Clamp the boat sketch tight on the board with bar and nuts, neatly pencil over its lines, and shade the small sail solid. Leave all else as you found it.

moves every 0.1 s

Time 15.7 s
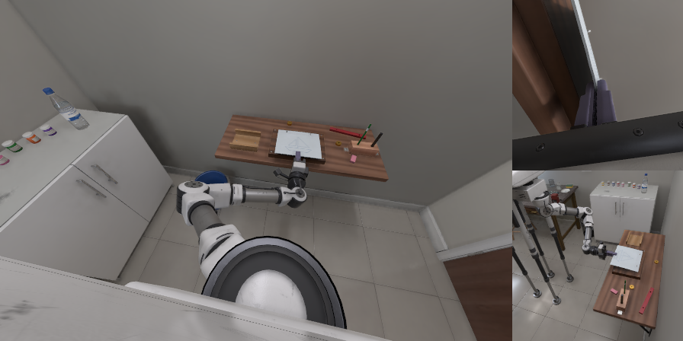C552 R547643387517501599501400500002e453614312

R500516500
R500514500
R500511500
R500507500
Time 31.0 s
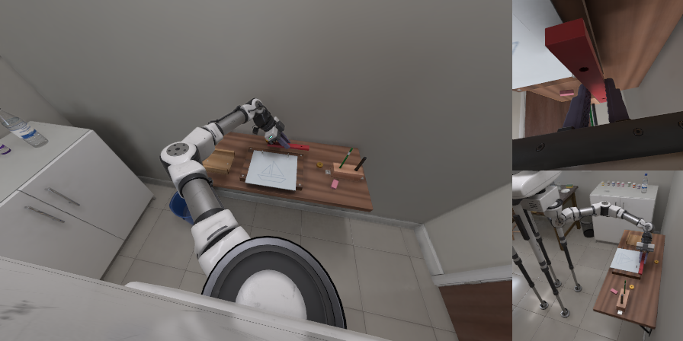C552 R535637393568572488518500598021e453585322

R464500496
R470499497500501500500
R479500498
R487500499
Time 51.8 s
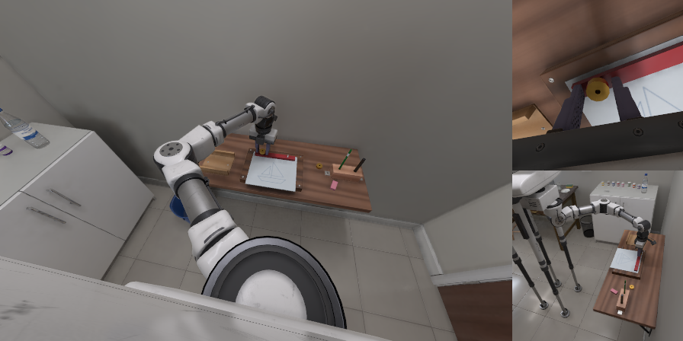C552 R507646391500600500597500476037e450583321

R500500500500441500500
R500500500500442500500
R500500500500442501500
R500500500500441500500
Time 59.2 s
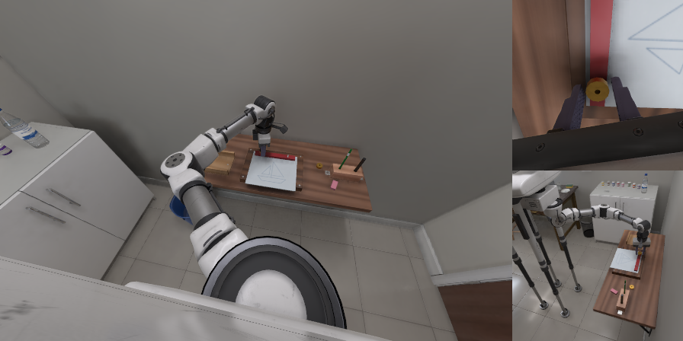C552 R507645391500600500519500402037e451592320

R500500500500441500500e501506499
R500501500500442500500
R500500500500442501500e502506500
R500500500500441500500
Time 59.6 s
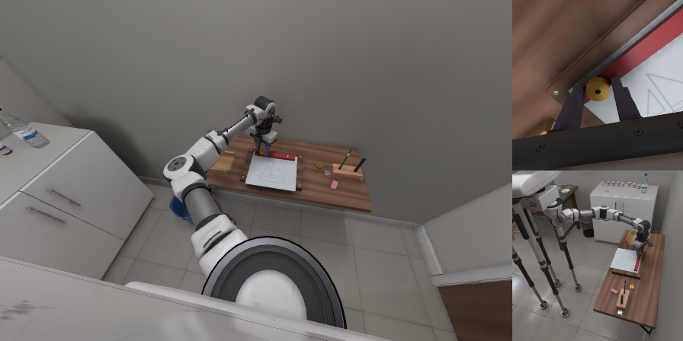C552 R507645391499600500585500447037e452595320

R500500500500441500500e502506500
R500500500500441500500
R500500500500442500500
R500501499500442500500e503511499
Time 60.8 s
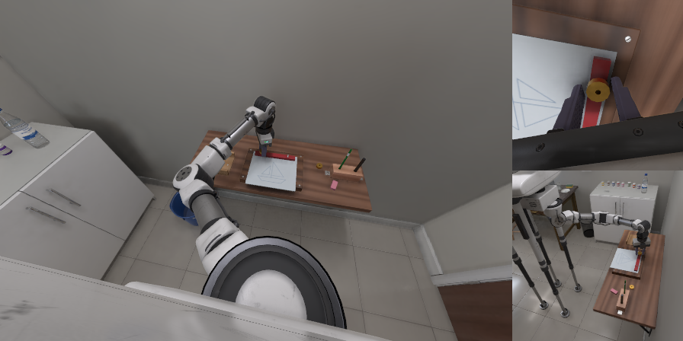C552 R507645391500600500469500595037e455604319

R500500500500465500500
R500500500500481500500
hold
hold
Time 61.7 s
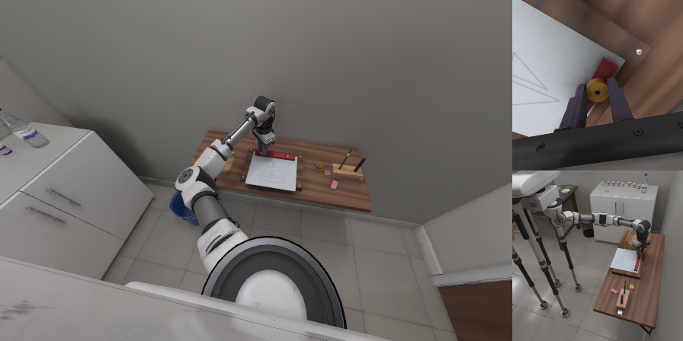C552 R507645391500600500447500585026e456606319

hold
R500500500500502500500
R500500500500512500500e497495500
R500500500500524500500
R500500500500539500500
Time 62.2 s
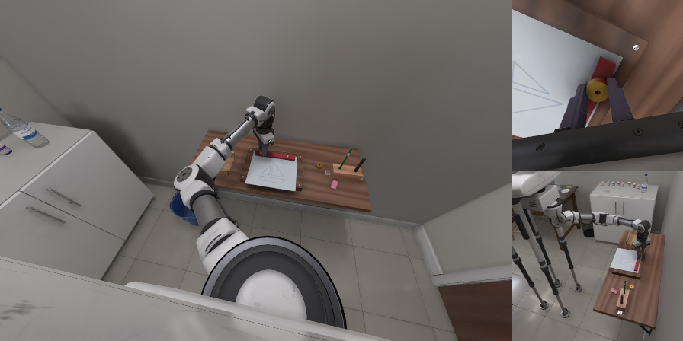C552 R507645391500600500461500592026e455605319

R500500500500551500500e495488501
R500500500500557500500
R500500500500559500500
R500500500500559500500e496489501
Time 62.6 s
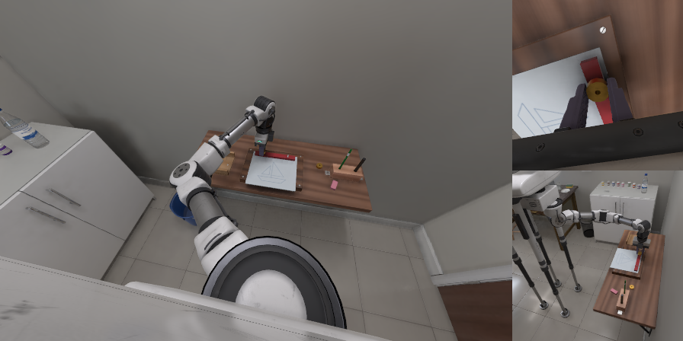C552 R507646391499600500535500594026e454601319

R500500499500559500500
R500500499500558500500
R500500499500558500500e496490500
R500500499500558500500
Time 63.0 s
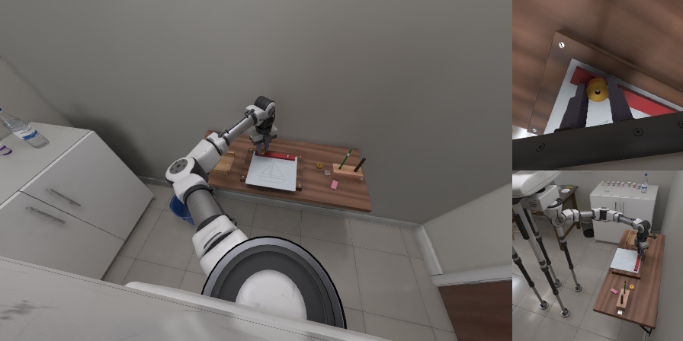C552 R507645391499600500592501538026e452596320

R500500499499559500500
R499500499499559500500e498491501
R499500499499559500500
R499500499499558500500
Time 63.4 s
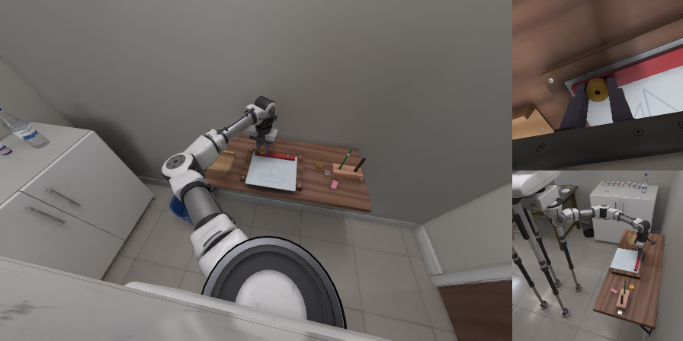C552 R507645391500600500591501458026e451593320

R499500499499558500500e498493500
R499500499499559500500
R499500499499559500500e499492501
R499500499499558500500
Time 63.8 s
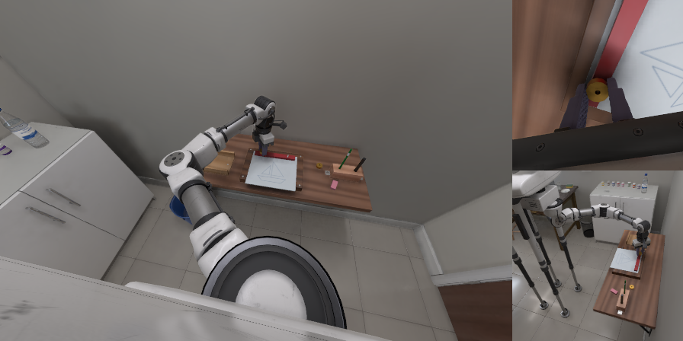C552 R507645391500600500531500405026e451590320

R499500499499558500500e499491501
R499500500499559500500
R499500500499559501500
R499500500500558501500e500494501
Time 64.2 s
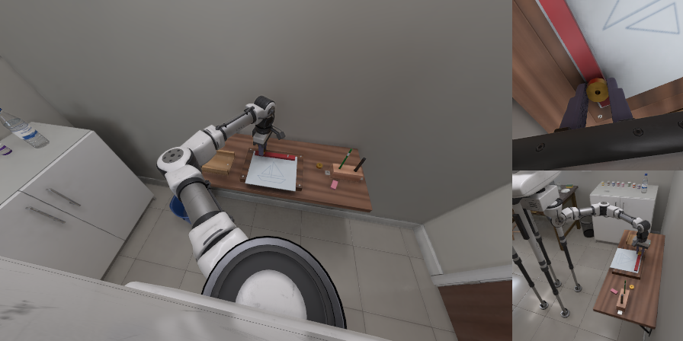C552 R507645391500600500452500412026e451588320

R499500500500558500500
R499500500500559500500
R499500500500559501500e500494501
R499500500500558500500
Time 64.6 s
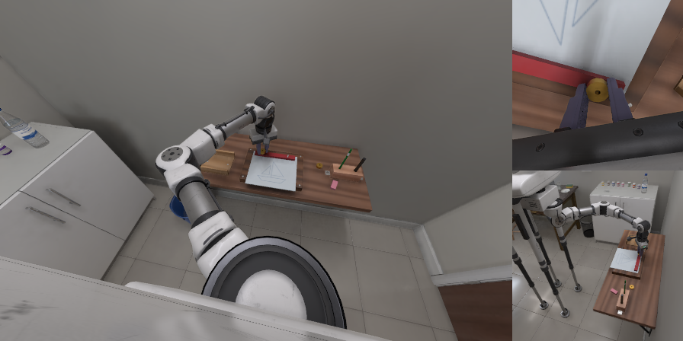C552 R507645391500600500403500476026e450586320

R499500500500556500500
R499500500500547501500e500497500
R499500500500535500500
R499500500500520500500
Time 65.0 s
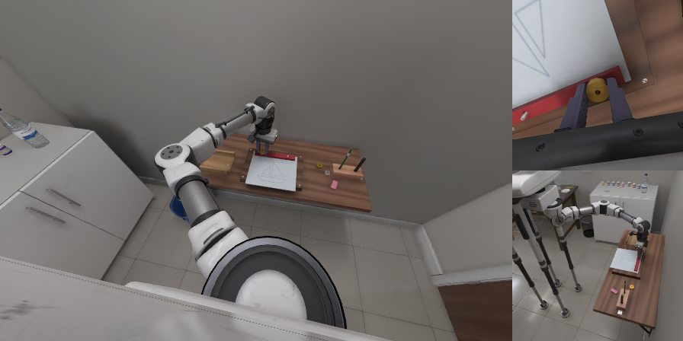C552 R507646391500600500408500540026e450585320

hold
hold
hold
R499500500500499501511
hold
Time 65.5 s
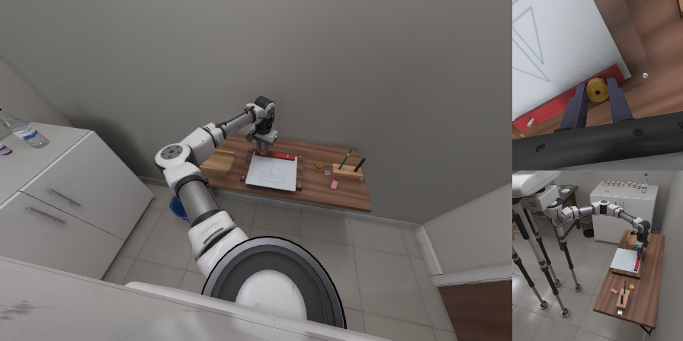C552 R507646391500600500411500546026e450585320

R499500500500500500500
R500500500500500500500
hold
hold
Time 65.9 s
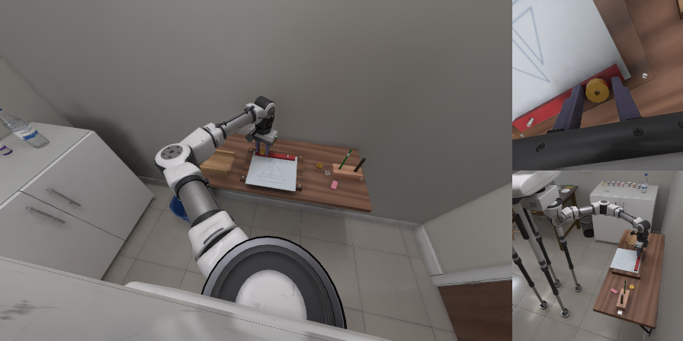C552 R507646391500600500411500546037e450585321

R500500500500494500500
R500500500500484500500e499498499
R500500500500470500500
R500500500500457500500
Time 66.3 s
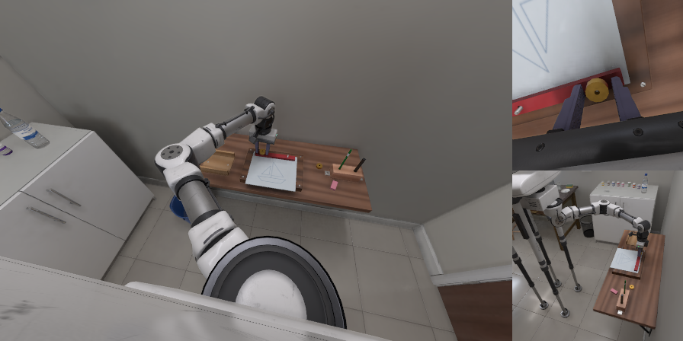C552 R507646391500600500402500519037e450585321

R500500500500448500500e500503500
R500500500500445500500
R500500500500444501500
R500500500500444500500e501504500
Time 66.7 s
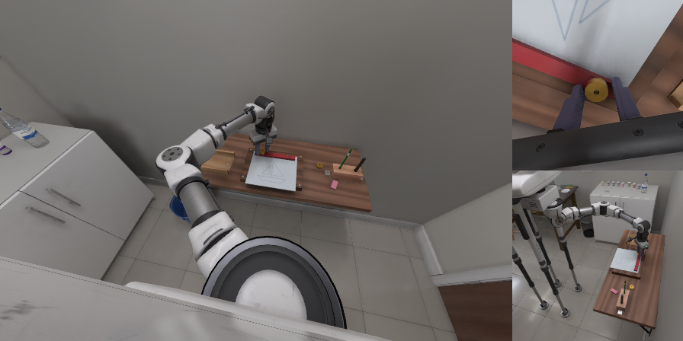C552 R507645391499600500416499445037e450587320

R500500500500444500500
R500500500500443500500e500504499
R500501500500443501500
R500500500500444501500e501504500
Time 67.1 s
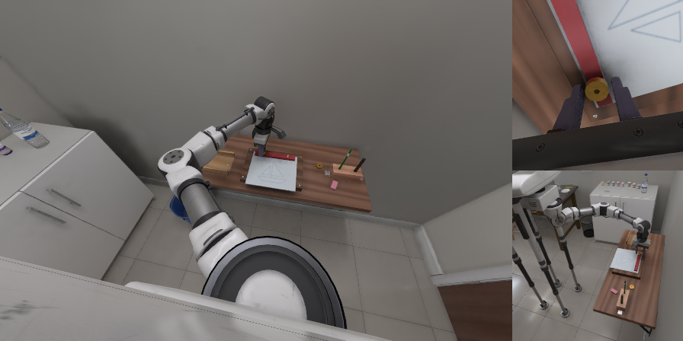C552 R506646391499600500480500402037e451589320

R500500500500444500500
R500500500500444500500e501505500
R500500500500444500500
R500499500500444500500e501504500
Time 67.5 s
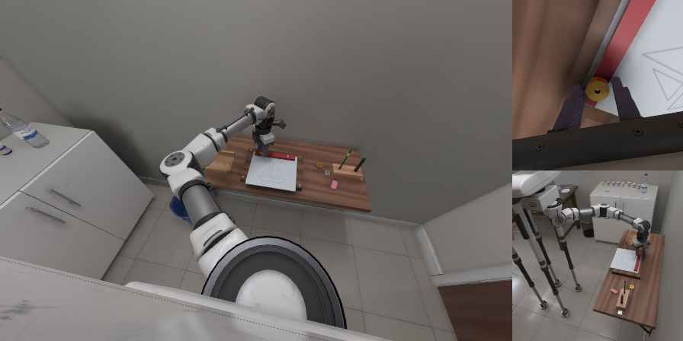C552 R507646391500600500555500417037e451591320

R500500500500444500500
R500500500500444501500e501506499
R501501500500444501500
R500500500500444500500e501505500
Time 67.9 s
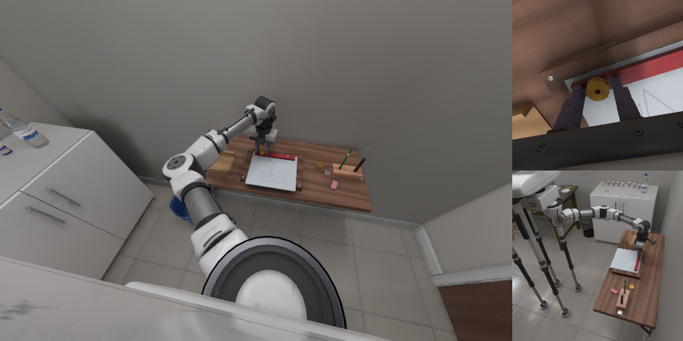C552 R507646391499600500598501480037e452594320

R500500500500444500500
R499500500500444500500
R501500500500444500500e502508499
R500500500500444500500
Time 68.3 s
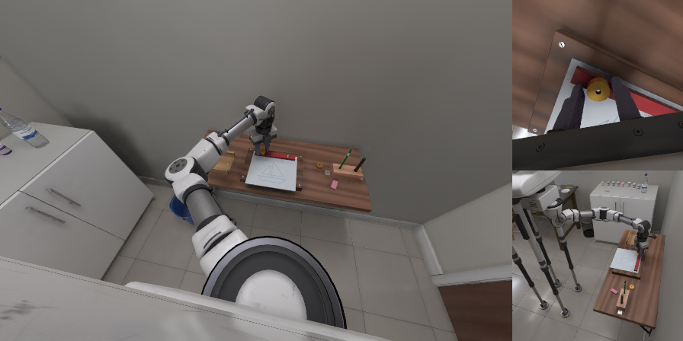C552 R507645391500600500583500556037e452597320

R500500500500450500500
R500501500500461500500e502507499
R500500500500475501500
R500500500500488500500
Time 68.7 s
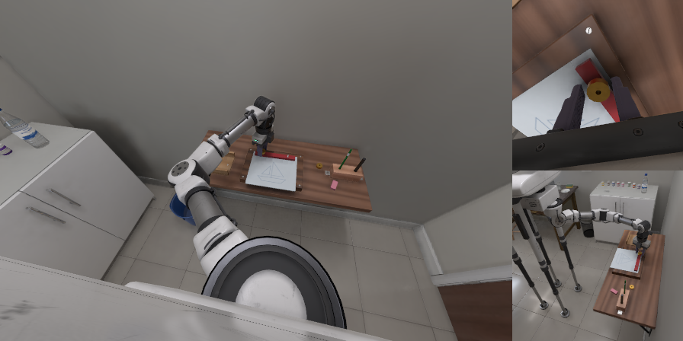C552 R507646391499600499547501588037e453599319

hold
R500500500
R500500500500501500463
hold
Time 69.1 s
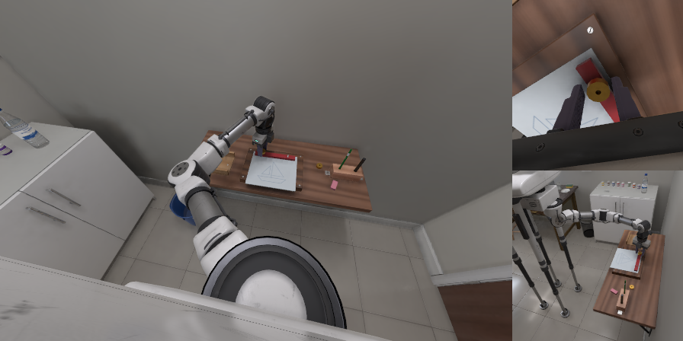C552 R506646391500600499547501588037e453600319

R500500500
hold
hold
hold
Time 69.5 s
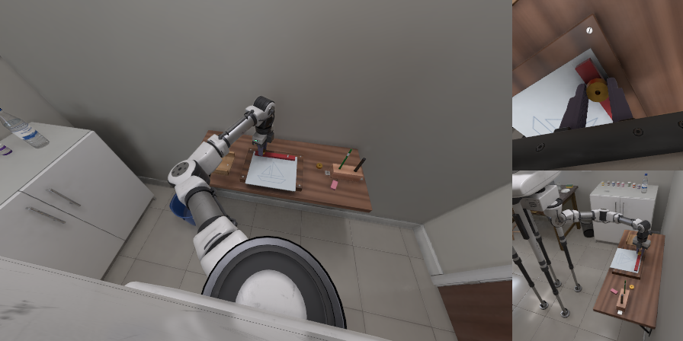C552 R507646391500600500547500588026e453600319

R500500499500506500500
R500500499500516500500
R500500499500531500500e498493501
R500500499500546500500
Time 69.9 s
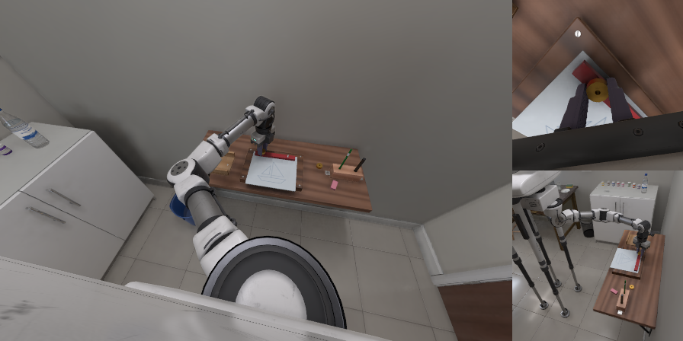C552 R507646391500600500570500571026e453599319

R500500499500555500500
R500500499500558500500e497490501
R500500499500558500500
R499500499500559500500
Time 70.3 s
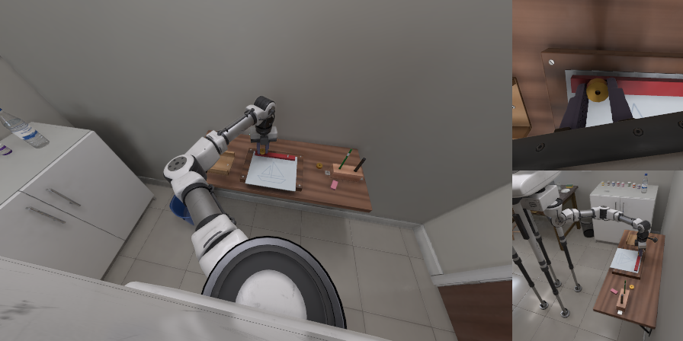C552 R507646391500600500600500499026e452595320

R499500499500559500500e497491500
R499500499500559500500
R499500499500558500500
R499500499500558500500e498491501
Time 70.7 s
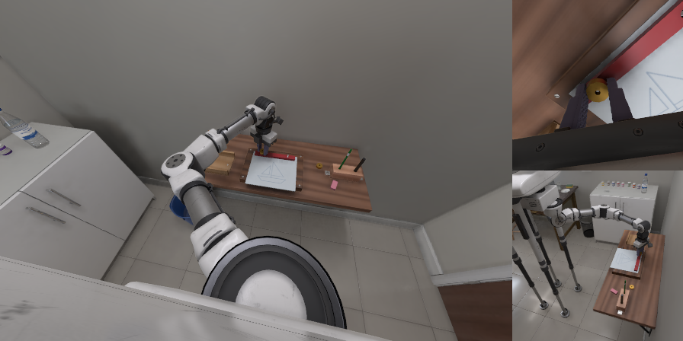C552 R507646391500600500568500427026e451592320

R499500499500559500500
R499500499500559500500
R499500499500560500500e499493501
R499500499499560500500
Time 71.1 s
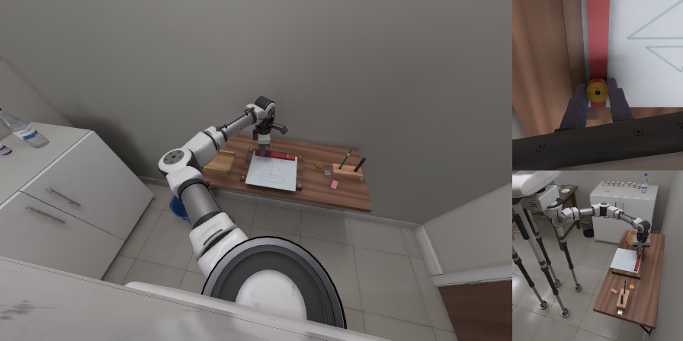C552 R507646391500600500494500400026e451589320

R499500500500560500500
R499500500500560500500e499495500
R499500500500554500500
R499500500500544500500
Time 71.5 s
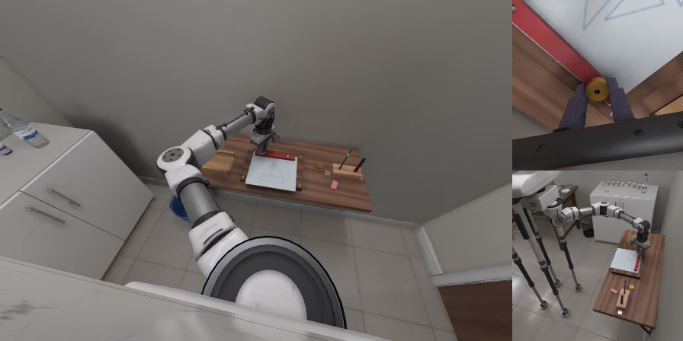C552 R507646391500600500433500425028e451588320

R500500499500529500500
R500500499500515500500
hold
hold
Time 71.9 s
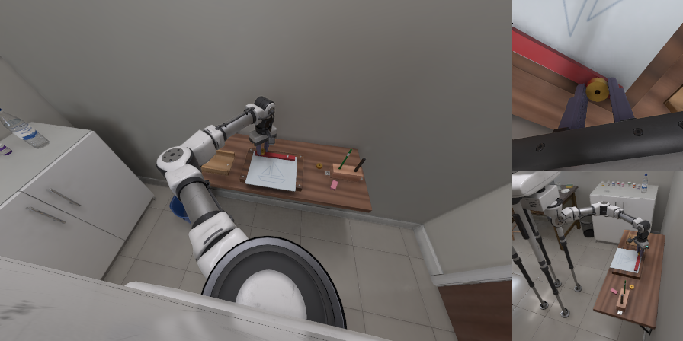C552 R507646391500600500416500445028e450588320

R499500499500509500500e500496501
R499500499500518500500
R499500499500523501500
R499500499500521501500
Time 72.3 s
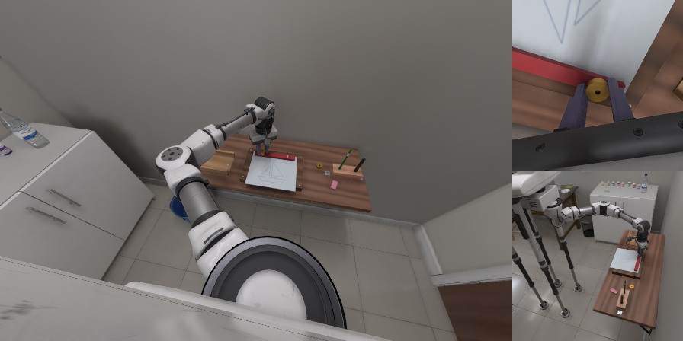C552 R507646391500600500406500466027e450587320

R499500500499514500500
hold
R499500500500501500500
hold
hold
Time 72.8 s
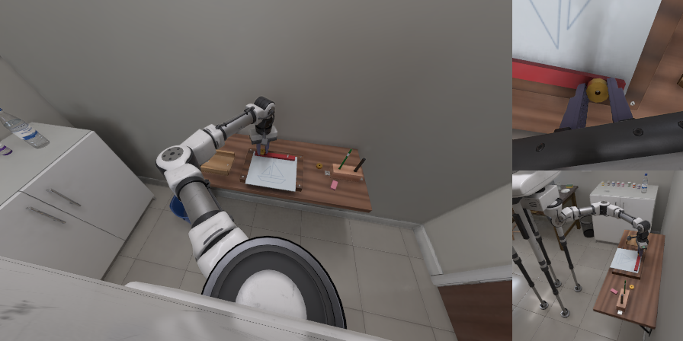C552 R507646391500600500403500474026e450587320

R499500500500507501500
R499500500500513501500
R499500500500518500500
R499500500500519500500e499496500
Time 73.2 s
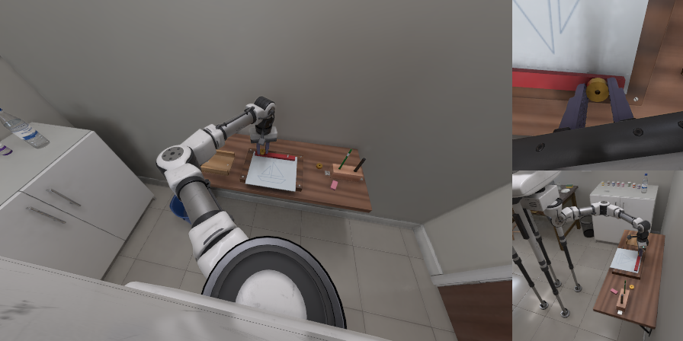C552 R507646391500600500401500490027e450587320

R499500500500513500500
hold
hold
R499500499500502500511
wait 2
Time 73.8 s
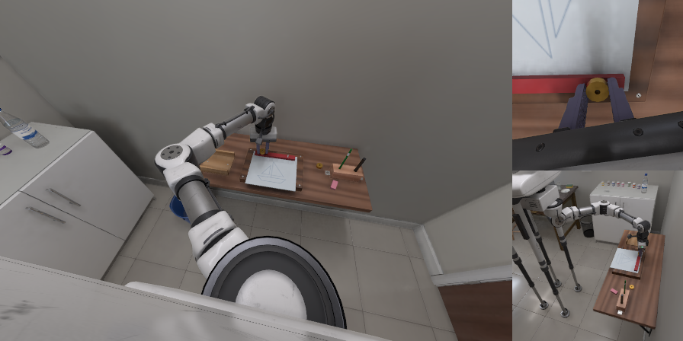C552 R507646391500600500400500497027e450585320

hold
hold
hold
hold
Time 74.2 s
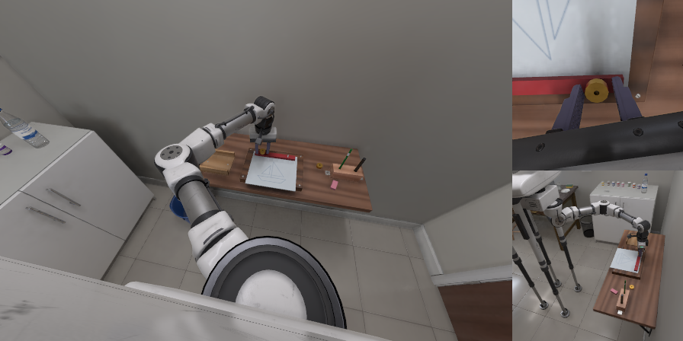C552 R506646391500600500400500498038e450585320

R500497500500498501500
R500494500500496501500
R501489500500492500500
R503485500500488499500
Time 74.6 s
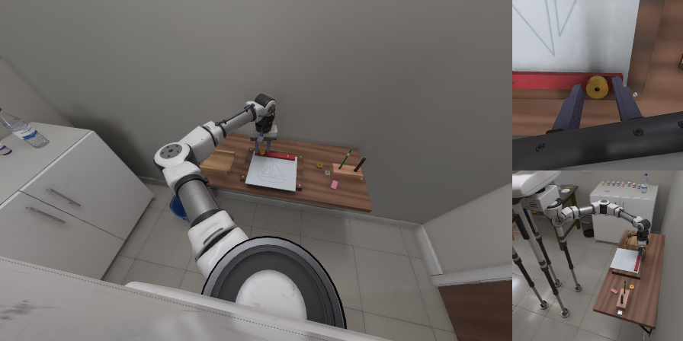C552 R507643391499600500400499490038e450584321

R508485499500485500500
R514489497500484500500
R524495495500482500500e511497508
R531499494500481500500e515499510
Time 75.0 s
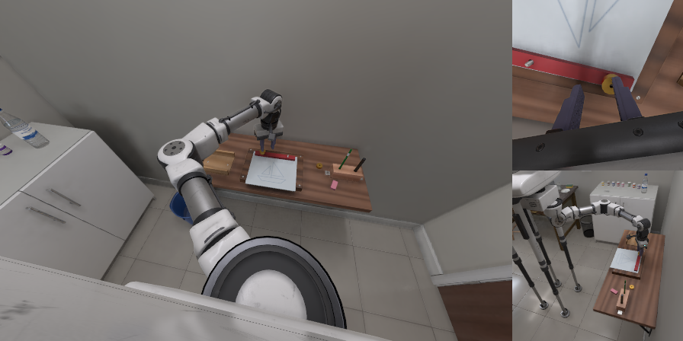C552 R514639389500600500406500467038e452583322

R537503493500481500500e517501511
R539505493500481500503e520504512
R540505492500481500500e521503512
R540504492500481500500
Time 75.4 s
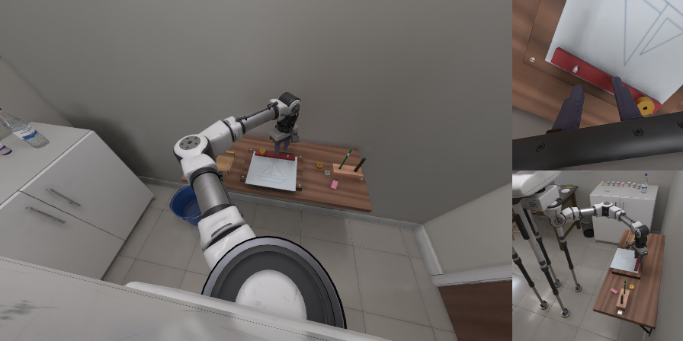C552 R530640387500600500418500443039e460583327

R539505492500481500500
R539505493500481500500
R540505492500481500500
R540505492500481500500e527502510
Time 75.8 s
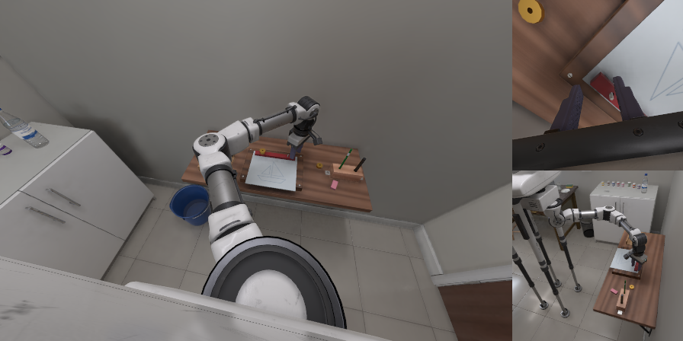C552 R546642384499600500436499423041e471586332

R540504492500481500500
R540505492500481500503
R540505492500481500500
R539505493501481500500
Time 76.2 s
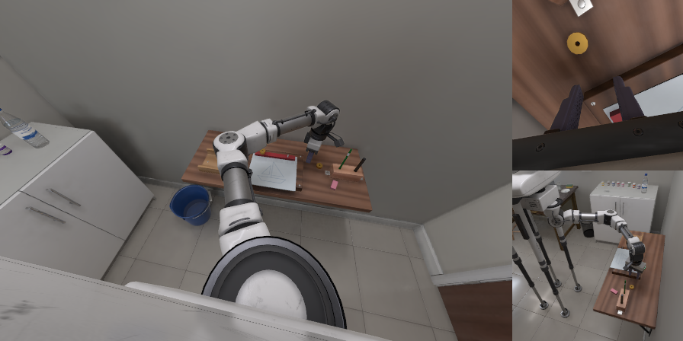C552 R562644381499600500459499409041e483587336

R534504494501483500500e527502505
R529504494500486500500e524500504
R521502496500490500500e516499502
R513501497500494499500
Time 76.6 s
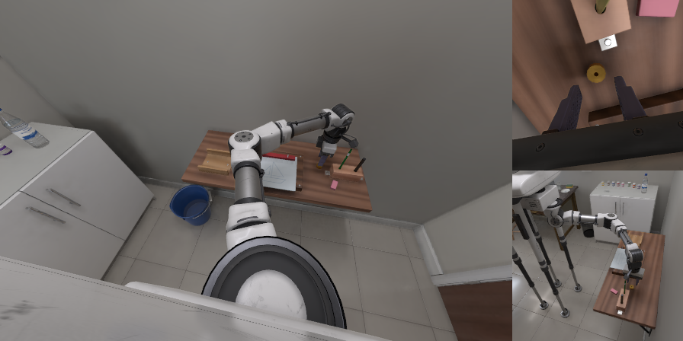C552 R573646379499600500476500403044e493588337

R506500499500497499500
R502500500500499500500
R500500500
hold
hold
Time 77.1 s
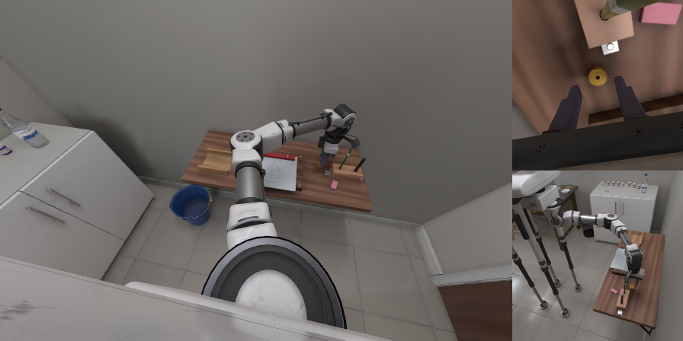C552 R574646379499600500478500403044e494588337

hold
R500504500500499500500
R500508500500497500496
R500515500500494500500
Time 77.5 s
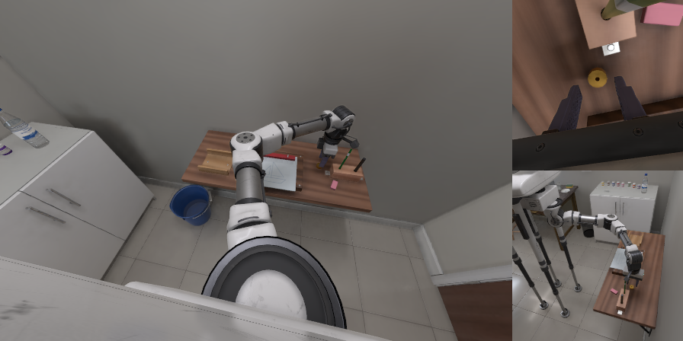C552 R574648379499600500480500402044e494589337

R500519500500493500500
R500520499500494500500
R500516500
R500511500
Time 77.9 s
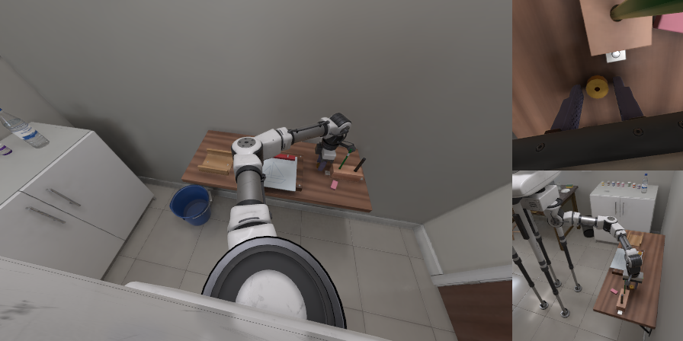C552 R574655378499600500487500401040e494593337

R500507500
R500503500
hold
R500500500500500500460
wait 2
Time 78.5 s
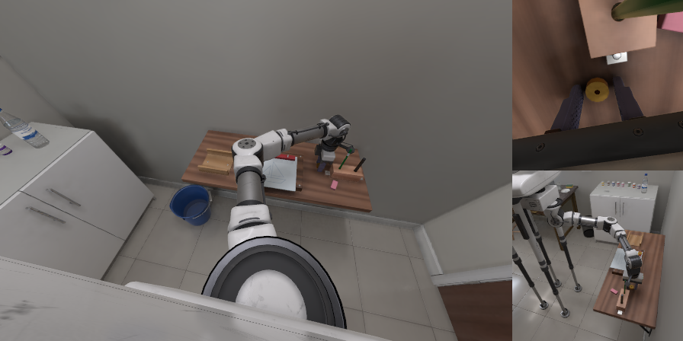C552 R574656378499600500487500401040e494594336

hold
hold
hold
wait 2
R500495500
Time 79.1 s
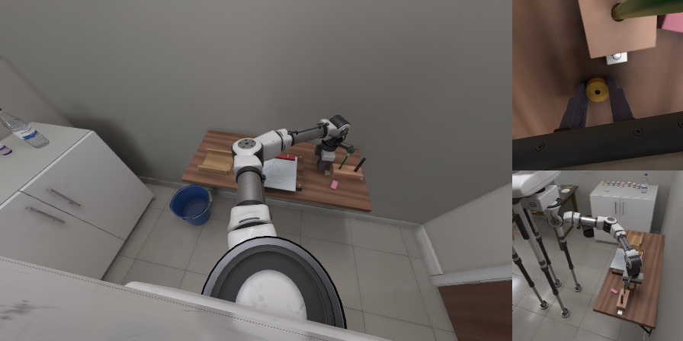C552 R574657378499600500487500401027e494594336

R500489500
R500479500
R499473500500499500500
R495471501500497500500
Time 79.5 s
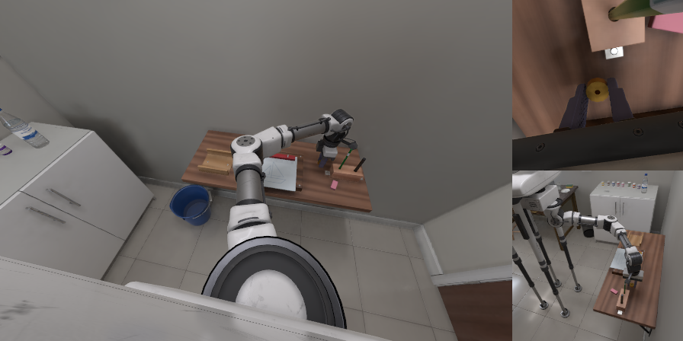C552 R574649378499600500487500401027e494591337

R490474503500495500500
R483480505500491500500
R477487506500487500500
R471494507500483500500
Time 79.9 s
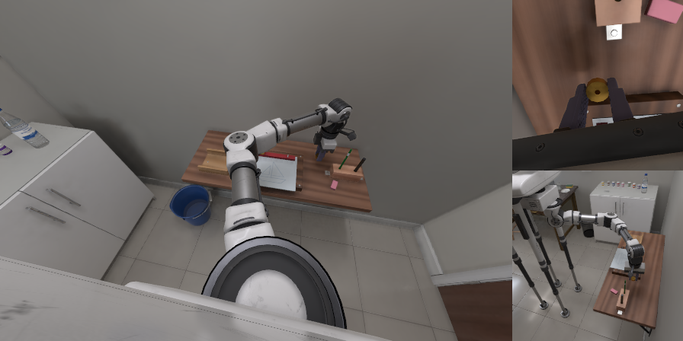C552 R568641380500600500499500400027e489588337

R467497509500482500500e475499496
R466498509500481500500
R466498509500481500500
R466497509499481500500
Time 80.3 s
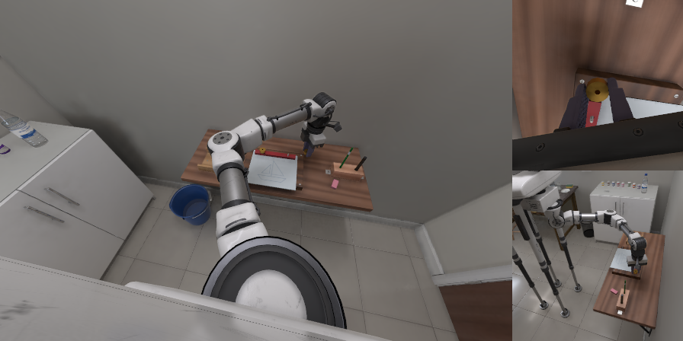C552 R554638383500600500525500403027e478587334

R467499509499481500500
R470499508500483501500e481500493
R475499506500486501500e484498494
R482498504500490500500e487497495
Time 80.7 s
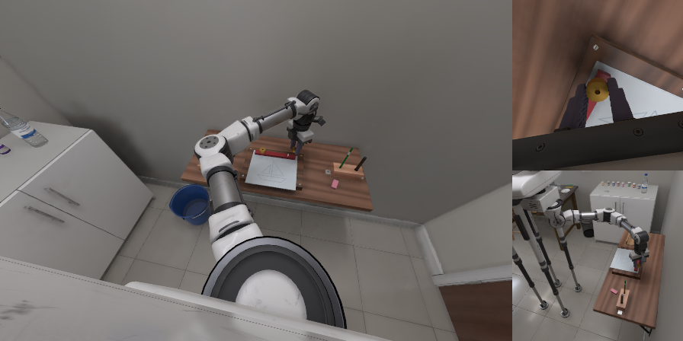C552 R542638386499600500548500412027e471587332

R489499503500494500500
R495500502
hold
hold
